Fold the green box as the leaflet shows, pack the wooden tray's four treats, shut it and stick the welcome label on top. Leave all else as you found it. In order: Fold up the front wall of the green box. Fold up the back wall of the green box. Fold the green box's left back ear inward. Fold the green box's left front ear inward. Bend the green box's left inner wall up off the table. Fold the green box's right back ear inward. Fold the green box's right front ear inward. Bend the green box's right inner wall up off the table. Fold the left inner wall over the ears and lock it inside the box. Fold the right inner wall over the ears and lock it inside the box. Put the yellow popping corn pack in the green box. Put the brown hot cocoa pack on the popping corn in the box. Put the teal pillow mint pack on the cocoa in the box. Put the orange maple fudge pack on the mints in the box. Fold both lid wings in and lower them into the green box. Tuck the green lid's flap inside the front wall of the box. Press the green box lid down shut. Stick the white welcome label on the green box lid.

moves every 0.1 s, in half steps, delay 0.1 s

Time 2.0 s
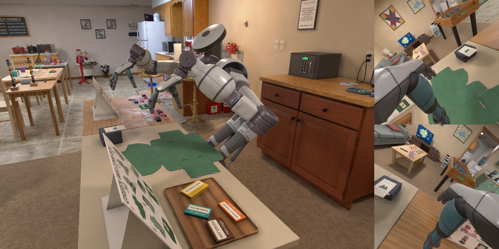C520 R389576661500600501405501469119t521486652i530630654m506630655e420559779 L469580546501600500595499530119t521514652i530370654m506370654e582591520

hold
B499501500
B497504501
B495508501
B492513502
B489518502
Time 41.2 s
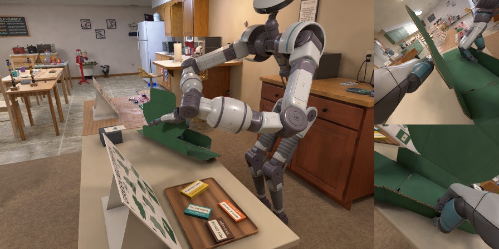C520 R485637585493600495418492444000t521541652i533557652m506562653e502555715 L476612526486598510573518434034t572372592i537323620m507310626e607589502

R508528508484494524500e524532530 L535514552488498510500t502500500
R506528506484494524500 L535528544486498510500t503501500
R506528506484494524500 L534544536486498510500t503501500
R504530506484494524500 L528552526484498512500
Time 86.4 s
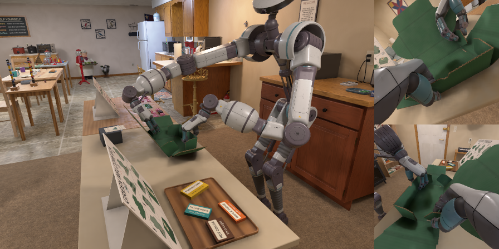C520 R449625586542589519533505406011t522541653i530574655m506572655e494542665 L499636560498600500590501543000t519455653i526438653m506437652e624612523

R504512500t500505500i500494500m500494500
R504514500t500500499i500494500m500500499
R504516502i500494500
Rt501513496i500494497m500494497
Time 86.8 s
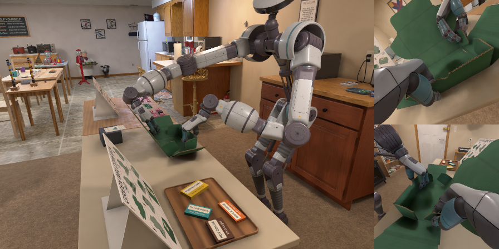C520 R450627586542589519533505406005t522543653i530567655m506570655e495543666 L499636560498600500590501543000t519455653i526438653m506437652e624612523

R500506500500500502500t502524492i500489494m500490496
R504506502494500512500t503531489i499485492m501487495
R514508506488500526500t503527489i499484492m501486494
R518512510484502534500e486476622
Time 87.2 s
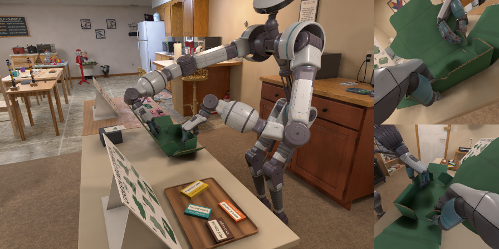C520 R451628586537591517533504406000t522549652i529565653m506569655e493542676 L499636560498600500590501543000t519455653i526438653m506437652e624612524

R520516510484502536500e492478614
R520520508484502536500e501484602
R520526508482502536500e505492592
R516528508482500536500
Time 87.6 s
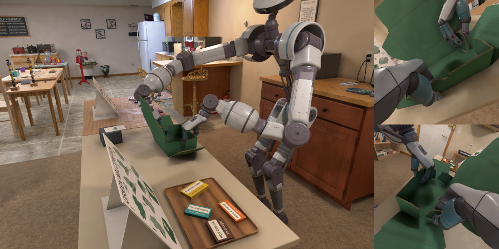C520 R455630587513599507532502405000t522549652i529565653m506568654e493538696 L499636560498600500590501543000t519455653i526438653m506436652e624612523

R516532508484500534500
R508526504488500524500
hold
hold
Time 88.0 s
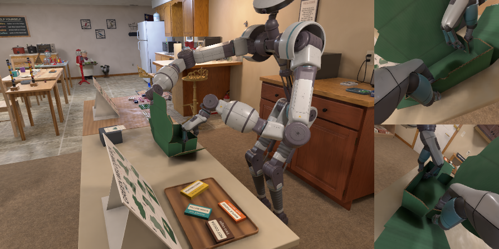C520 R457632588492600496532499405000t522549652i529565653m506568654e495537706 L499636560498600500590502543000t519455653i526438653m506436652e624612523

hold
R494518498504502494500
R492516498506502490500
hold
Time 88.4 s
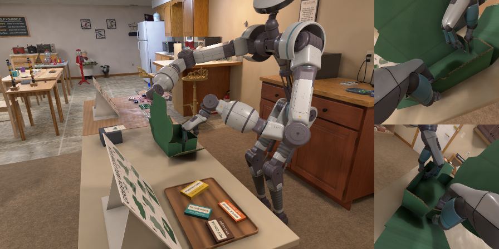C520 R457632588494600497532499405000t522549652i529565653m506567654e494537705 L499636560498600500590502543000t519455653i526438653m506436652e624612523

R494516500502500496500
Rt501525489i500483492m501489495
hold
hold
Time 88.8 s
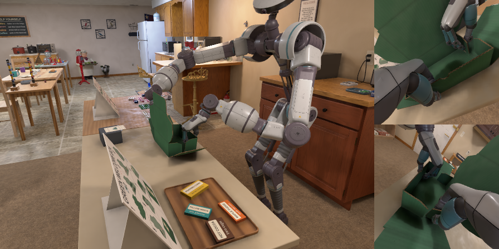C520 R457632587497600498532499405000t522549652i529565653m506567654e494538704 L499636560498600500590502543000t519455653i526438653m506436652e624612523

L502516498t503484495i502509497m500502499
L502512498500500498500t500499500i500501500m500501500
L504510498496500506500t500501500i500499500m500499500
L506510498490500514500
L508508498488502520500t500499499i499498500m500498500
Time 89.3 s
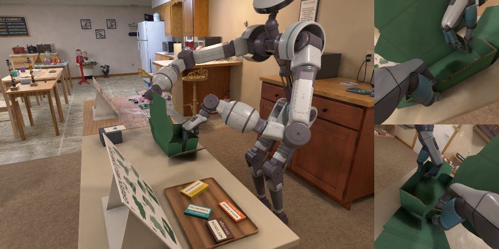C520 R457632587497600498532499405000t522549652i529565653m506567654e494538704 L499636560495600499590505543001t520458654i526437653m506436652e627613523

L506508498488502524500t499500500
L506508498486502524500t499504500i499495500m500494500e546504493
L504508498486502524500t499508500i500486501m500490501
L504510496486502524500t500513499i502482500m500487501
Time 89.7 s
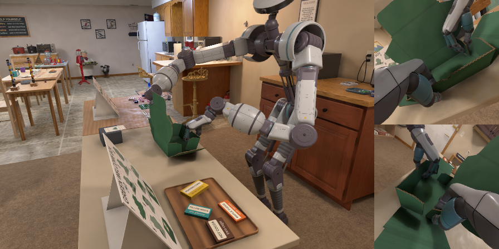C520 R457632587496600498532499405000t522549652i529565653m506567654e494538704 L500635560479597490588523541006t521458653i525432653m506431652e635614522

L508504498488502524500t499517499i503485500m500487501
L518470506t499521500i504489500m500488501
L530430512498502504500t499521501i503494501m500492501e508492486
L534404502500508498500t500509501e501474460
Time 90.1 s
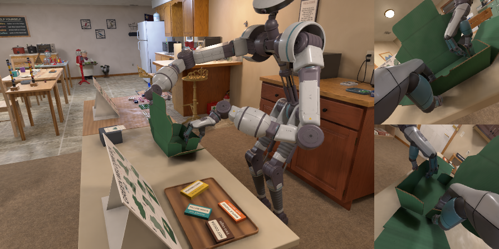C520 R457632587496600498532499405000t522549652i529565653m506567654e494538704 L503631560467593485585536539041t521476652i529413654m506415654e641614522

L536410488502518496500t500498501i501498500m500496500e507458436
L530432468502528496500t500493501i500498500m500497500e525440414
L523454454502536496500e541422401
L519466442500538498500e549406395
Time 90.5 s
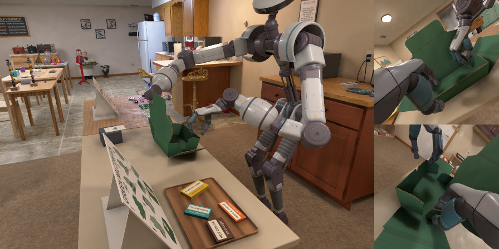C520 R457632587496600498532499405000t522549652i529565653m506567654e494538704 L510615558467594490590535526046t521477653i530410654m506410654e645603506

L517472442500540500500
L517474444502540500500t500499500
L517472444502540500500
Rt500525490i500482492 L515472442502540500500
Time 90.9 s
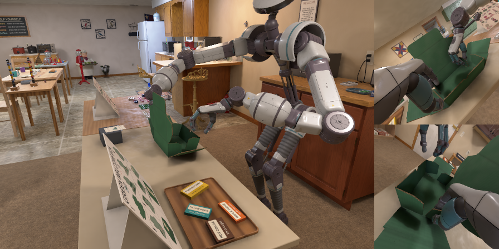C520 R457632587496600498532499405000t522549652i529565653m506567654e494538704 L513609547466594499594534501044t521474653i530410654m506410654e655583487

L515476440502542500500
L513482438504542500500
Ri495484493 L511488436504540502500
L505494442506534504500
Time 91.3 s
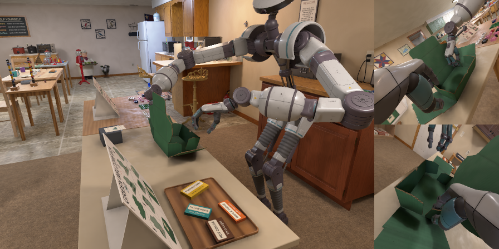C520 R457632587496600498532499405000t523548652i535564653m506567654e494537704 L516605536467594509590535474044t521474653i530410654m506410654e661558474

L501498448506528504500
R498516502i497483492m500490496 L499504452506524502500
L499506452504524502500e504490496
L499508450504524504500e506522508
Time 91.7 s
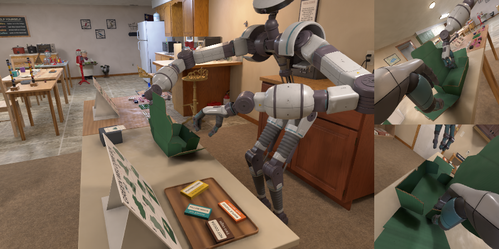C520 R457632587497600498532499405000t522548652i531565654m505567654e494537704 L517605527467592518583538459044t521474653i530410654m506410654e662548470

L499510452506526504500e502546516
L497508444506530506500e492554520
L499510438506536506500e478554520
L499510432506538506500e464546516
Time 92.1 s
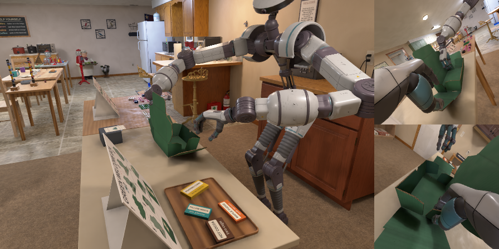C520 R457632587497600498532499405000t522548652i531565654m505567654e494537704 L517606516467590528571543445044t521474653i530410654m506410654e661558474

L497510432506540506500
L497514432506540506500
L497518434506538506500
L495540442504534504500
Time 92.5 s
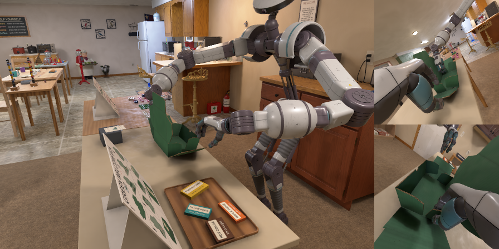C520 R457632587497600498532499405000t522548652i531565654m505567654e494538704 L517607503471587540551550430044t521474653i530410654m506410654e650567477

L493568454502528502500
L490596474500518500500e436534523
L490606490e454532523
L492576500e476522516
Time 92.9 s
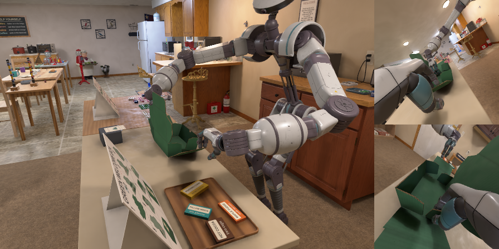C520 R457632587497600498532499405000t522548652i531565654m505567654e494537704 L516621495476585547538553424044t521474653i530410654m506410654e638574482

L496536500
hold
hold
hold
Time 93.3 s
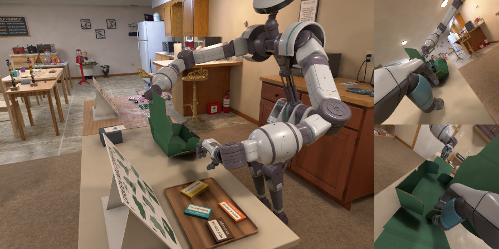C520 R457632587497600498532499405000t522548652i531565654m505567654e494537704 L516628495476585547538552424044t521474653i530410654m506410654e637575483

L486496518498500498500t500503500i500497500m500497500
Ri498482491m502490495 L476488536t500502500i500498500m500498500
L473476542496502498500t500505500i500495500m500495500
L480468536496500496500t500501500i500499500m500499500
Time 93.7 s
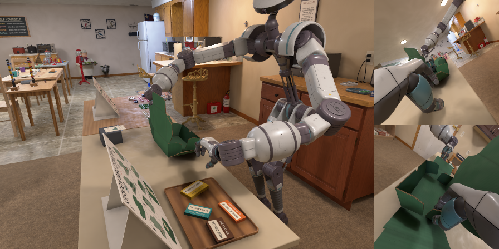C520 R457632587497600498532499405000t520548652i527565653m506567654e494538704 L513626500477586546538551423048t521476653i530408655m506408654e636575483

L482464534494500496500t500504500i500496500m500495500
L482470536494500496500t500501500i500499500m500498500
L479472542494500498500t500505500i500496500m500495500e496486492
Rt505525490 L479476546492498496500t500501500i500499500m500498500e496484490
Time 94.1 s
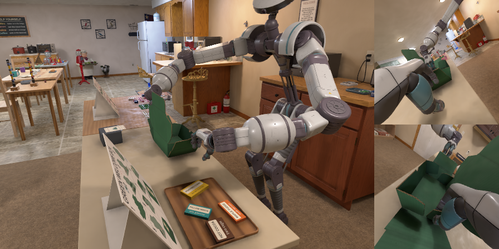C520 R457632587497600498532500405000t519548652i525565653m507567654e494538704 L510619507479589542539547421055t521479653i530404655m506404654e635573481

L479480550486492494500t500504500i500496500m500495500
L481484552482488490500t500501500i500499500m500498500
L487488546484478490500t500505500i500496500m500494500
L493492542490470494500t500502500i500499500m500496500
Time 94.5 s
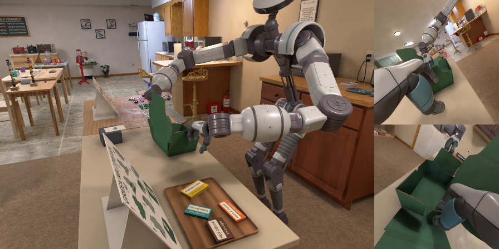C520 R456632588497600499532500405000t519548652i526565653m507566654e494537704 L507615516482593532547536419061t521482653i530401655m506401654e637569479

Rt505527490m500492497 L499500540492464494500t501504500i500496500m499493500
L501502540492462492500t501501500i500499500m499495500
Rt505529488i504484493m500494496 L499502542490462490500t500504500i500496500m500492500
L499502542490464490500t500504500i500496500m500491500e516466484
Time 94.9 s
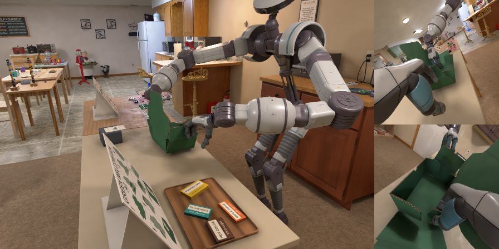C520 R456632587496600498531500405000t520547653i525566653m506562653e494537704 L508613522477595523567532433067t521486653i530398655m505398655e646564476

L499504540492464490500
L500508536494464492500m501493499
L500504526496464496500m501497499
L502504522498462500500t500502500i500497500m501498500
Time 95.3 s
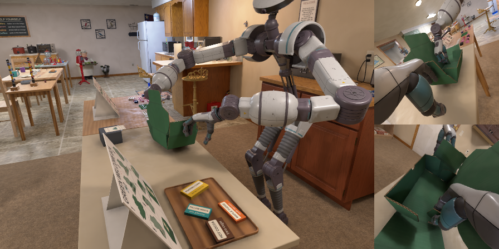C520 R455632588496600498531499405000t523546653i531565653m506561651e494537705 L508613529476596515583528453076t521489653i529396655m506389654e650561474

L502506522498462502500m500502500
L502506522498460504500t500503500i501494500
L502506522498460502500t500504500i501492500m500501501
L502506522498460502500i501492500
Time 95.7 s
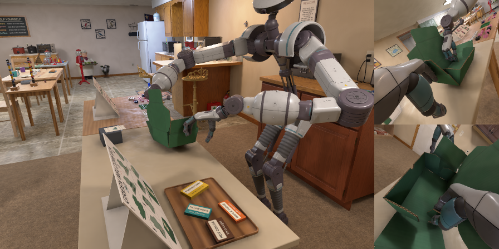C520 R456632588496600498531499405000t523546653i531565653m506561651e494537704 L510613533471595508592530477080t521492653i529393655m506390654e654569478

L502506522498460500500i501494499m500499500
L500508522498460500500
L498508520496462502500
L496510520496462506500t500503500i502496500m500498500
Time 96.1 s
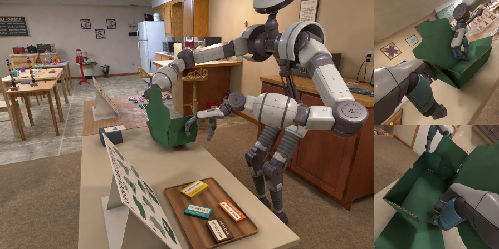C520 R456631588496600498531499405000t523546653i531565653m506561651e494537704 L510613537468595501595532503086t521494653i529387654m506389654e655584488

L494510522494462508500
L492512524494460508500m500498500
L490510526494460508500
L490512526492460508500t500499500i500501500m500501500e467580590
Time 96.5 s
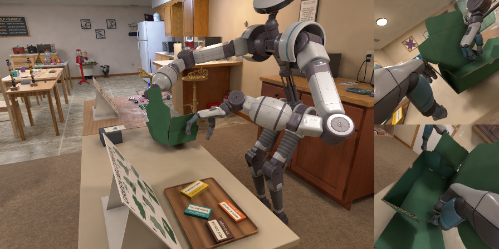C520 R456631588497600498531499405000t523546653i531565653m506561651e494537704 L509614541463592491588538528091t521497653i531384654m506387654e653601504

L488512526490460506500i499502500m500501500
L484514528490460506500t500494500i499505501m500502500
L482516526490464504500t501486500i499510501m500505500
L480518524488472502500t501482500i499512501m500507500
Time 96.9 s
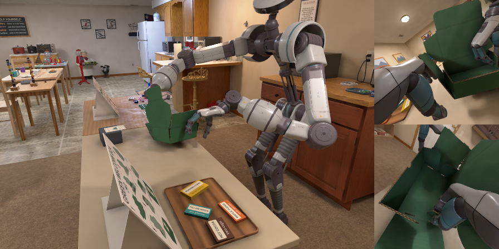C520 R456631588497600498531499405000t523545653i531565653m506561651e494537704 L508614545459589479574546549085t521493653i530387655m506389654e647614522

L480514512486484502500t501479498i499515499m500509499
L480516506486492500500t500487499m500509499
L482516498486498500500t499512500i500496499m500499500
L482516498486500500500t499512501i501496500m500501501
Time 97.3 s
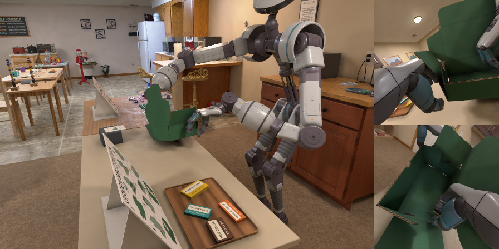C520 R456631588497600497531499405000t523545653i531564653m506561651e494538705 L505615547456585471566552554051t522472652i529403654m506399654e645617527

L480518498486500500500t499512500i501493500m500498501
L480518500486500500500t500503500i501498500m500501500e488500500
L480518500486502500500i500498500e490498494
L482518500486508498500i500501500
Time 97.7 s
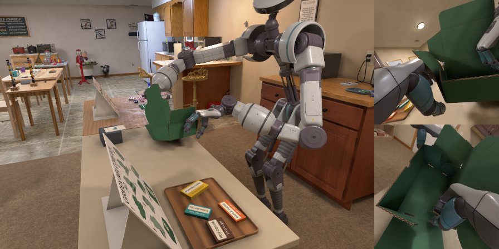C520 R456631588497600497531498405000t523545653i531564653m506561651e494538705 L502615547450580468563559550069t521486653i530396654m506398654e646617525

L484520500490518492500
L484518500496530486500
L486516500500534480500i500501500e495452426
L486514498502530476500e485448428
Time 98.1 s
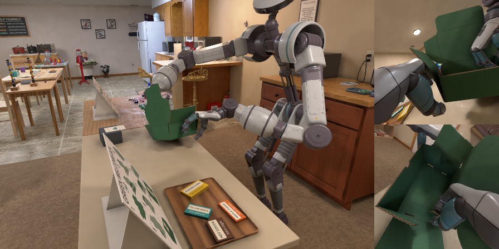C520 R455631588497600497531498405000t523545653i531564653m506561651e494538705 L500617547446580476571559538069t521486653i530397654m506398654e649610515

L490512498500518480500i500502500
hold
L494514506498502490500i502503500
L492512506i503504501
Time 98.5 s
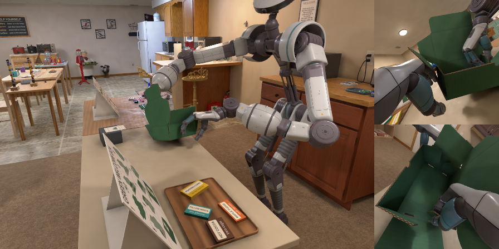C520 R456631588497600497531498405000t523545653i531564653m506561651e495538705 L500617547448584483578554530069t521486653i528396654m506398654e648606509

hold
L498510498498510490500
L510506488498526486500i504504500
L518500480498538484500i504503500
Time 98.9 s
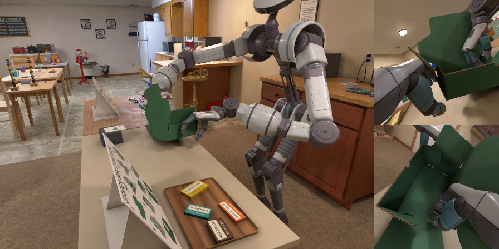C520 R456631588497600497531498405000t523545653i531564653m506561651e495538705 L500617547448584485580554527068t521486653i528398655m506398654e650602505

L524494474500542484500i504501500
L524492472500544486500
R504524494504496498500 L520490472500544488500i502498500
R504524492 L516492474498542488500
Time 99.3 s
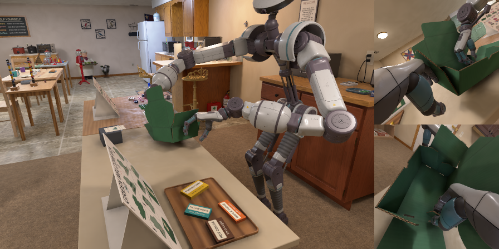C520 R456631588497600498531499405000t523545653i531564653m506562651e494537704 L506616543454589498588547502066t521486653i531401655m506398654e655581486

R504526492502494498500 L512494474498542488500i501497500
R504528492502494498500 L510496474500540490500i500497500
R504528492502494498500 L508498474500538490500i500497500e487404452
R504528492502494498500 L506500476498536490500i499497500e484424466
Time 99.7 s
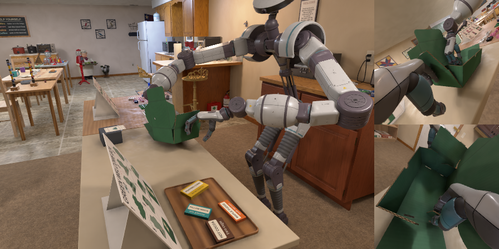C520 R456632587498600499535499406000t523545653i531564653m506561651e494538702 L509614539460591508588541477067t521486653i532399655m506398654e654560474

R502530492 L502498478498534490500e478436474
R502530492502496496500 L500498482498532490500e474440478
R502530494 L500500482498532490500i500498500e474456484
R502530494502496498500 L500500482498532490500i500498500e480484494
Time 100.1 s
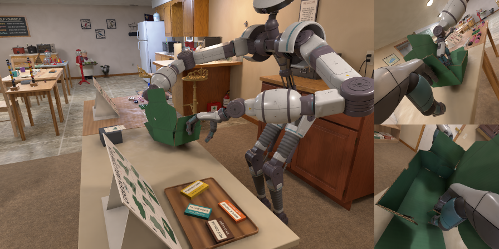C520 R457632586499600500537500407000t523545653i531564653m506560650e494539700 L511614535468594515583535456068t521486653i531397655m506398654e650549469

R502530496 L500500484498530490500i499500500m500499500
L500500492500520494500i499501500m500498500
hold
hold
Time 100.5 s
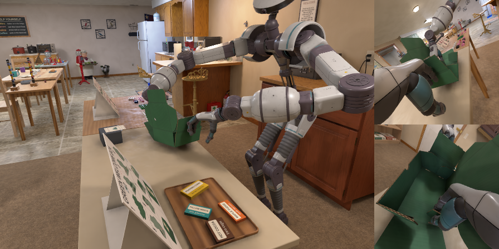C520 R457632586499600500537500407000t524545653i531564653m506560650e494539700 L512613533475595519576531443068t521486653i530397655m505399654e648549469

hold
R502530494500496498500 L508518490500514500500m501497501
R504530492500494498500 L522530478502524502500
R504530492500492498500 L528538466506528506500
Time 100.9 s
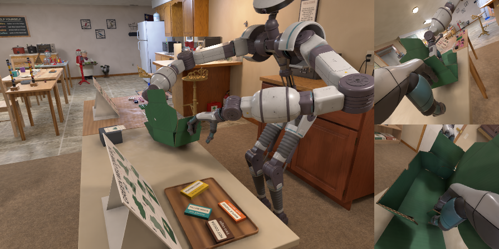C520 R457632586499600500538500408000t524545653i531564653m506560650e494539699 L514615532476595520572532439069t521486653i530397655m505397655e649550470

R504528492500492498500 L526534462510526508500
R502528492502492498500 L525532458510522508500m501499499
R502526492502492498500 L521528456512518508500
R502524494500492498500 L521526454512516510500
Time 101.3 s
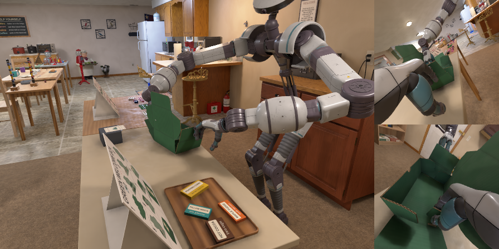C520 R457633584499600500542501409000t524546653i531566653m506560650e494540697 L519620524474592530560540430069t521486653i530397655m506397655e654556472

R502524496500492498500 L521526456512514508500m499500500e508524510
L512518470508510506500m499501500e502512506
R502524496 L502510486
Lm500501500
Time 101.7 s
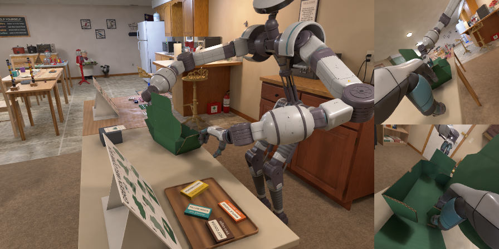C520 R457633584499600499545500411000t525546653i531566653m506560650e494540696 L523623518471587539551549429069t521486653i530397655m506397654e655559474

hold
hold
R502526498 L486490518498498496500i500501500m500501500
L474476536494498494500
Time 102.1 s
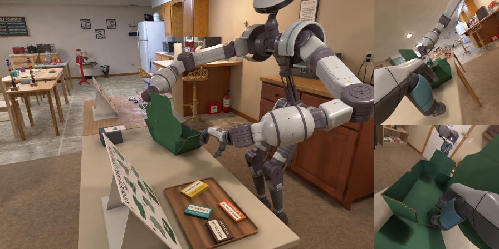C520 R457633584499600499545500411000t525546653i531566654m506560650e494540696 L523623518472588539551548429068t521486653i530397655m506398654e654559474

R502526496502496496500 L469466552488494492500
R500528496 L473468554484488488500t500501500i500499500m500499500
L481472548486480486500
L487480540488474488500t500502500i500498500m500497500
